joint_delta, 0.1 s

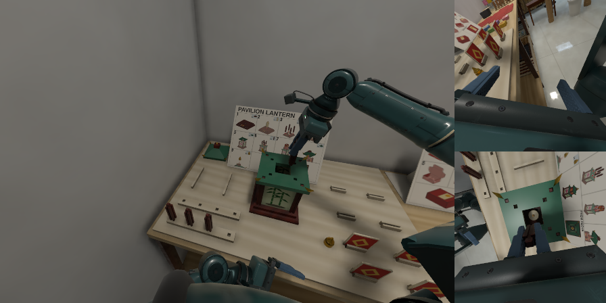R joints 72 69 -57 103 94 -93 -26, 456 -328 278, 13 23 -96, 86 -51 -1, 18. L joints 13 7 -66 97 73 -58 77, 163 -195 58, -44 -81 -39, -60 58 -55, 110. Torso joints 429. Base. Camera 113 -22 589, 76 -20 -62, -26 -97 0

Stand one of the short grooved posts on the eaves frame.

R490493496425482507427483 L500500500499501500498500
